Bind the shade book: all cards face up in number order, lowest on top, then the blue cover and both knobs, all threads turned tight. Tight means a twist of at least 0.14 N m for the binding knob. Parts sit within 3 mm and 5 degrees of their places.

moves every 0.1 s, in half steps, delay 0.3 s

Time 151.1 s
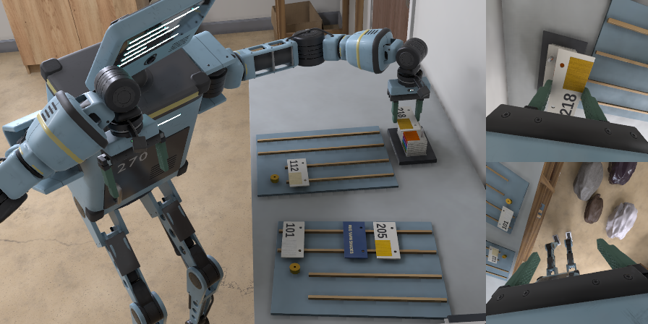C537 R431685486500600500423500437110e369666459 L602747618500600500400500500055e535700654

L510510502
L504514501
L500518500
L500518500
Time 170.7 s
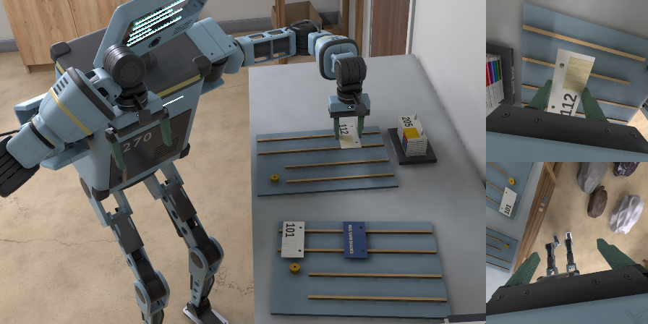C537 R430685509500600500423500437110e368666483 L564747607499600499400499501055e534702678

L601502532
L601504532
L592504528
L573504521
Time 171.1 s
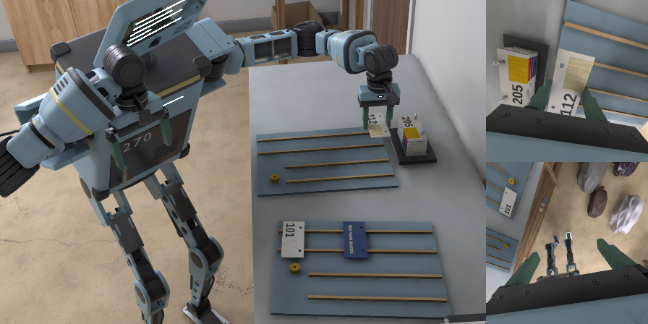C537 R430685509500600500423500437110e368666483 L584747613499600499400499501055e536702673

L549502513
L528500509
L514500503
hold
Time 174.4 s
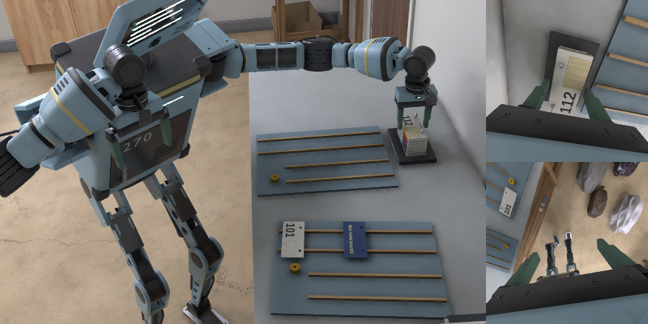C537 R430685509500600500423500437110e368666483 L606751617499600500400499500066e541705657

L425502426500502503500e499506501
L425508426500502503500
L425512426
L425512426500502500500
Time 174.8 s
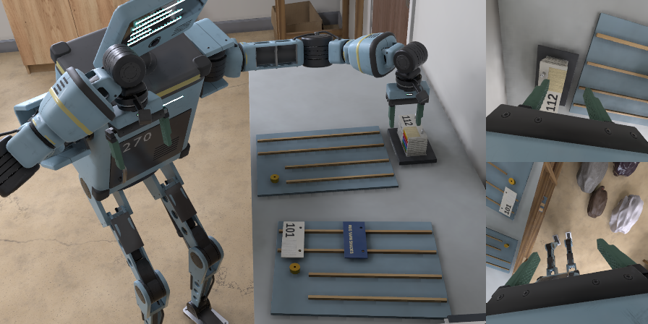C537 R430685509500600500423500437110e368666483 L592746603500600500400500502066e541705659

L423512424500504500500
L423512424499504501500
L425512426499504501500
L425512426e503512455
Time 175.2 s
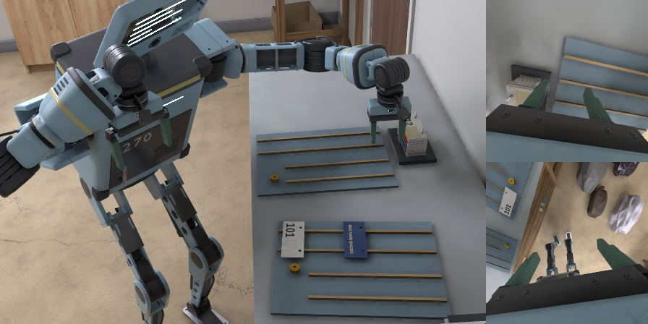C537 R430685509500600500423500437110e368666483 L576748587500600500400500504066e541708654

L423514427500502500500
L426512427500502500500
L425512426
L425512426500502500500
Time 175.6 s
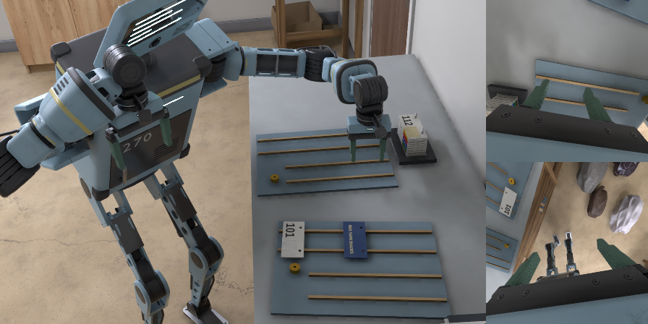C537 R430685509500600500423500437110e368666483 L561751573500600500400500506066e542712645

L423512427500504500500
L424512428
L425512426499502501500e485506428
L425512426499502501500e485490431
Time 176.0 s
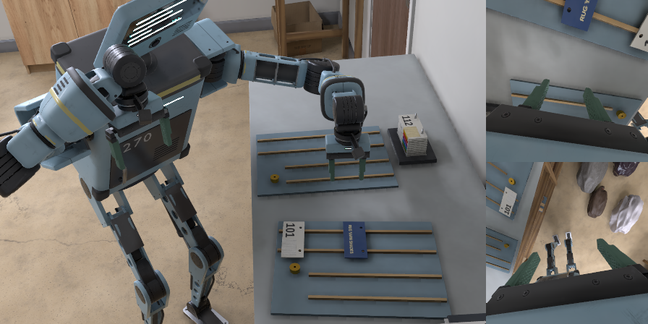C537 R430685509500600500423500437110e368666483 L543754555500600500400500508066e540716630

L426512427500502500500e480490425
L424512428500502500500e473500423
L424514428500502500500e466506422
L434512436500502500500
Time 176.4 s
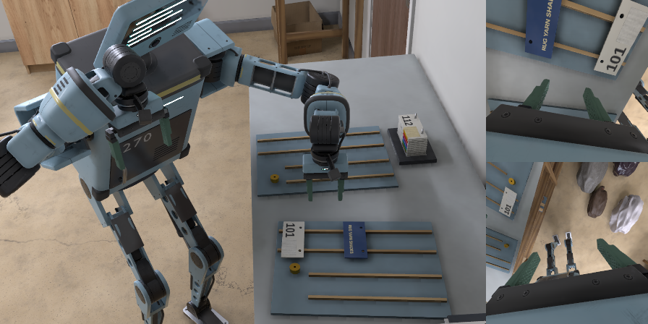C537 R430685509500600500423500437110e368666483 L527756539500600500400500509066e537716614

L448508450
L465504467
L480502480497502500500
L490502490
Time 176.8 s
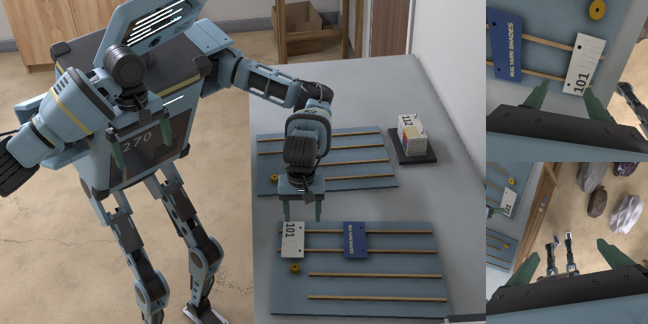C537 R430685509500600500423500437110e368666483 L512759526500600501401500510066e530717599

L496502496500500500500
hold
hold
hold
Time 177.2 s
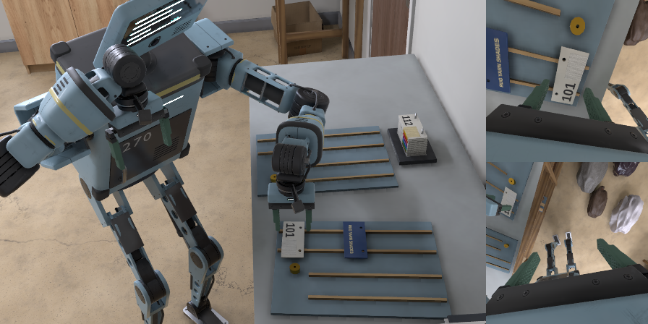C537 R430685509500600500423500437110e368666483 L509759523500600500401500511066e528717597

hold
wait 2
L500520500
L501538499
L501542499
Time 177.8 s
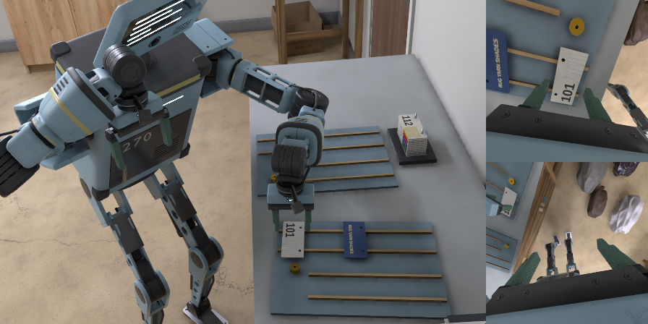C537 R430685509500600500423500437110e368666483 L509759523500600500401500511066e528717596

L500536500
L500528500
L500520500
hold
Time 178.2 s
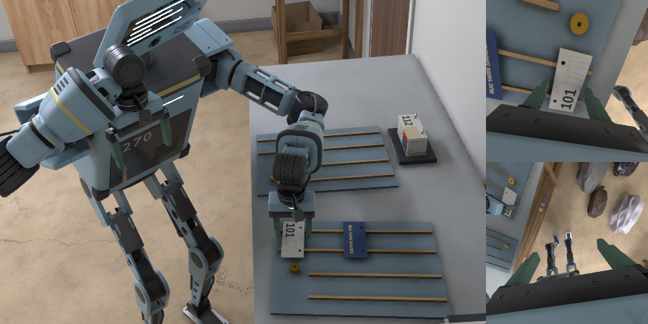C537 R430685509500600500423500437110e368666483 L510767523500600500401500511066e527721597

hold
hold
hold
L500500500500500500482
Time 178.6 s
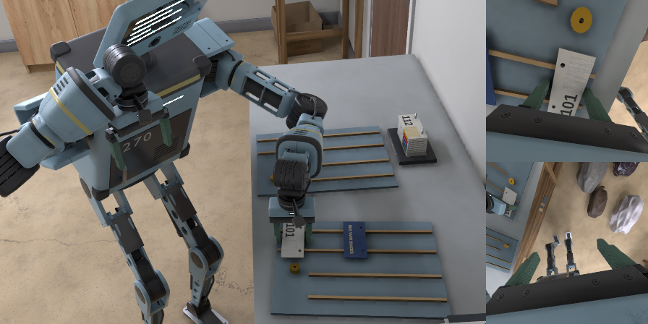C537 R430685509500600500423500437110e368666483 L510770523500600500401500511066e526722597

hold
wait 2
L500496500
L501470501500500500492
L508442506
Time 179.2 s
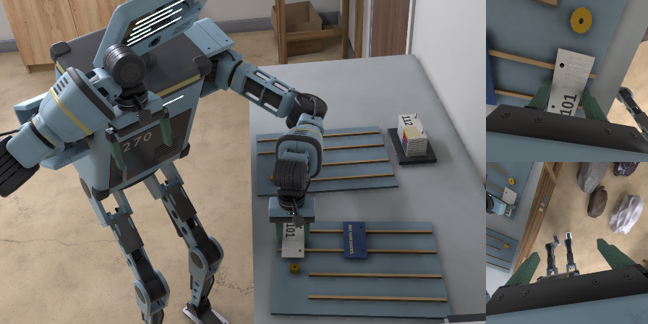C537 R430685509500600500423500437110e368666483 L510770523500600500401500511055e526722597

L536444526500498500500
L567464546e538476550
L584478558500498500500e539480563
L587484560500498500500e535486567
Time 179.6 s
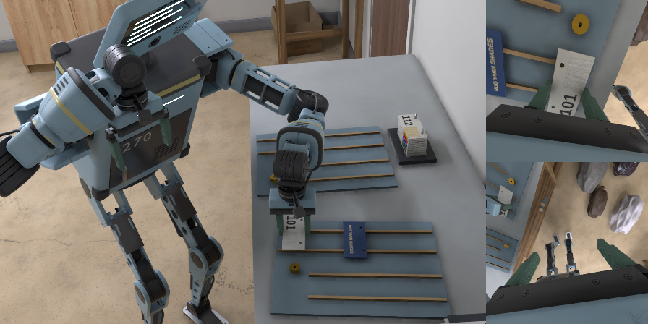C537 R430685509500600500423500437110e368666483 L515760526500600500401500510055e529718599

L586486559500498500500e529488564
L584486560501496501500e525488563
L584482563e522484565
L581484569500498500500
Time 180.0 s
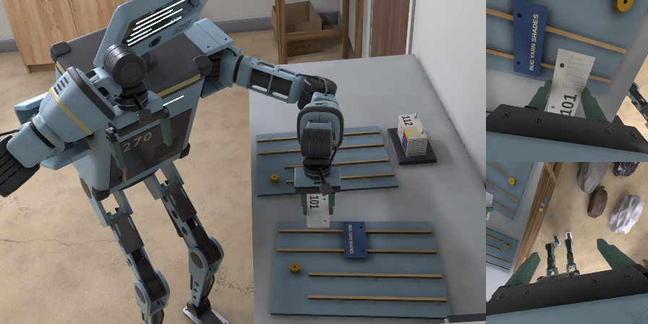C537 R430685509500600500423500437110e368666483 L533756539500600500400500509055e537715613

L577484573
L573484574501498499500
L571484579501496499500
L567484580
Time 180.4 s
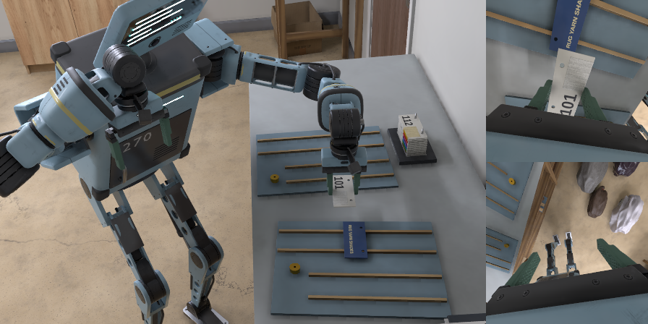C537 R430685509500600500423500437110e368666483 L551752554500600500400500507055e541712628

L567484583500498500500
L566486581500498500500
L566488581e499480559
L567488583501498499500e497480557
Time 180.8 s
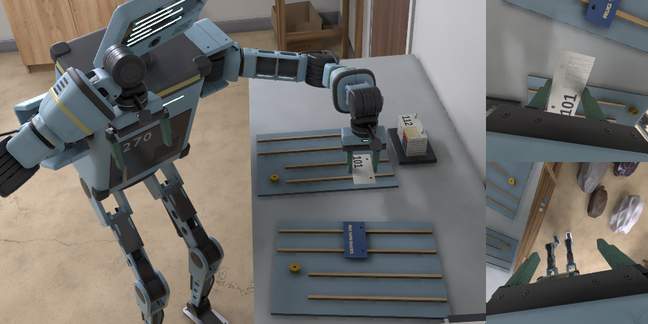C537 R430685509500600500423500437110e368666483 L564749570500600500400500505055e542709642

L567490583501496499500e494486551
L567494583500496500500e495486541
L567498583
L567498583500498500500
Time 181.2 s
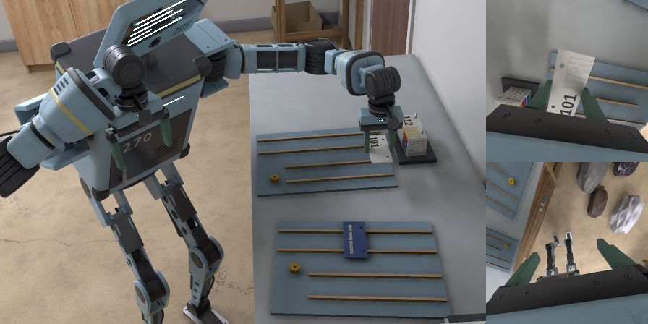C537 R430685509500600500423500437110e368666483 L578747588500600500400500503055e542705654

L566500581
L564502580501498499500
L552502564
L538502547501498499500
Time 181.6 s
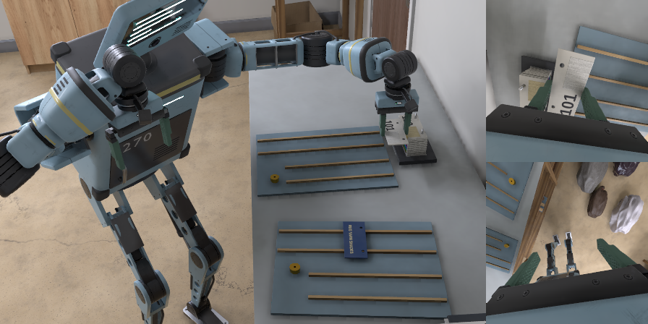C537 R430685509500600500423500437110e368666483 L594747608499600500400499502055e540703661

L524500530
L514500517
L507500507
hold
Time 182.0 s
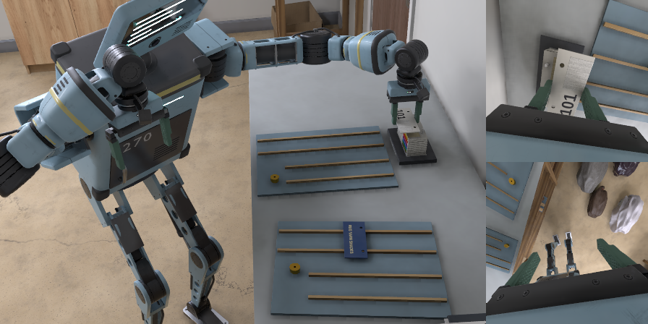C537 R430685509500600500423500437110e368666483 L602747617500600500400500501055e540703662

hold
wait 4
L514502500
L525506500
L523508500
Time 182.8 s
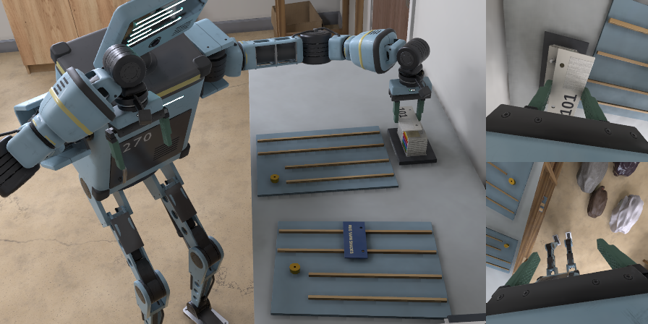C537 R430685509500600500423500437110e368666483 L602747618500600501400500501055e540703662

L516510502
L510510502
L503514500
L500518500
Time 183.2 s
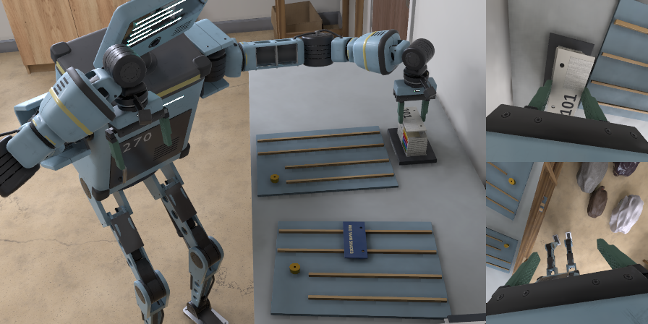C537 R430685509500600500423500437110e368666483 L606748618500600501400500501055e541703657

L500520500
L500512500499500501500
hold
hold
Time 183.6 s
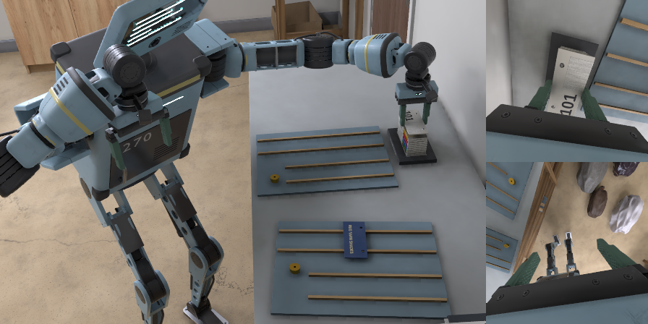C537 R430685509500600500423500437110e368666483 L607752618500600501400500501055e541704657

L500500500500500500511
hold
hold
hold
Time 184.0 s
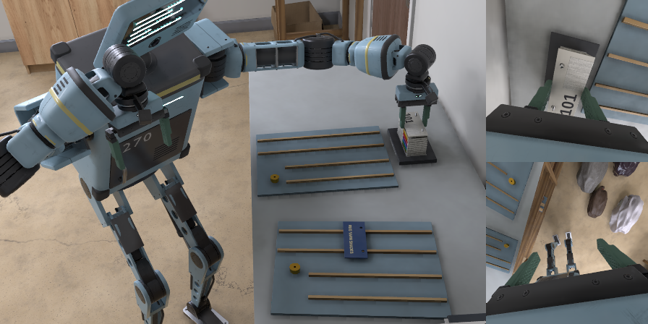C537 R430685509500600500423500437110e368666483 L607753618499600500400499501061e541705657

L499496499
L493474487
L485452473
L468462444500502500500e501486493
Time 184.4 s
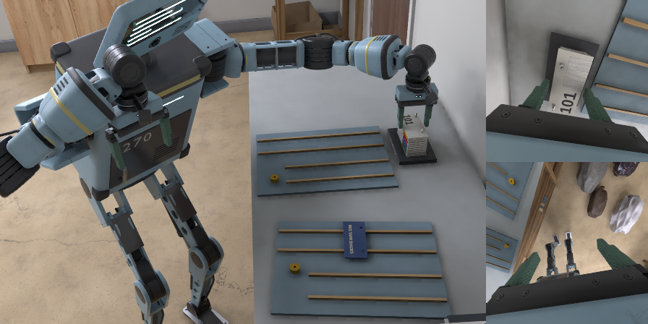C537 R430685509500600500423500437110e368666483 L607752618499600500400499501066e541705657

L453488420500504500500
L446510410500504500500
L446522407
L447532409500502500500
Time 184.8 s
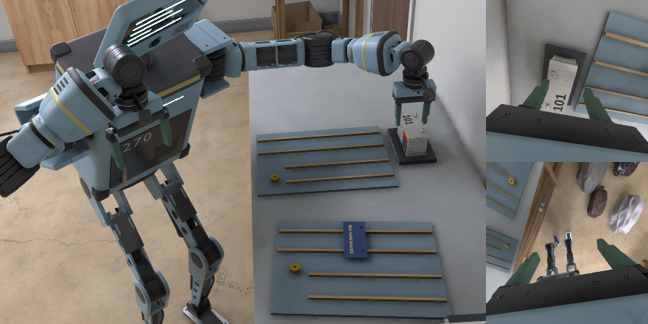C537 R430685509500600500423500437110e368666483 L599746604500600500400500503066e542703655

L447538412500504500500
L447538412
L449534413
L447526412500502500500
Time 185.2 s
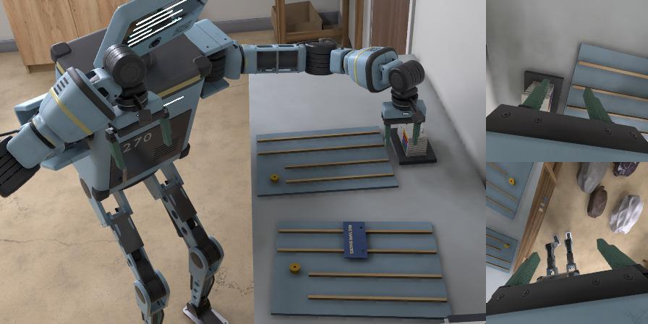C537 R430685509500600500423500437110e368666483 L587753585500600500400500505066e542707647

L445520409500504500500e496510439
L445510406499504501500e494506433
L446504407e491504431
L445502406500504500500
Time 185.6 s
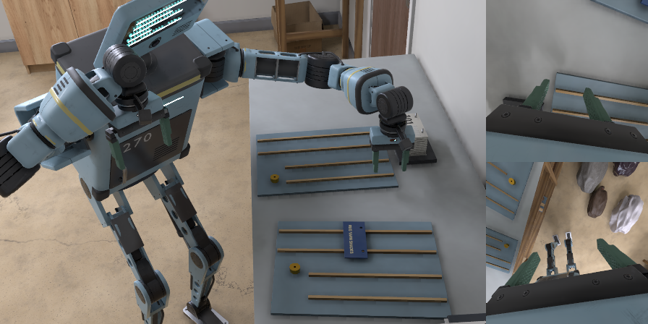C537 R430685509500600500423500437110e368666483 L576758565500600501400500506066e542711635

L446500407
L445500406499502499500
L445500409499502499500
L445500409500504500500
